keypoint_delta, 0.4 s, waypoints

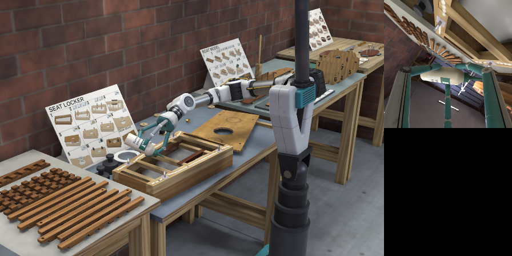R -176 786 1743, -52 33 -79, 85 7 -53, 51, tips 0 -29 199, 24 14 199, -34 19 200. Base. Camera 971, 0 37 93, 100 -1 0

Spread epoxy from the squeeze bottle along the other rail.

R520500654538527481487454495t500504498i489501498m517490496 B500500500
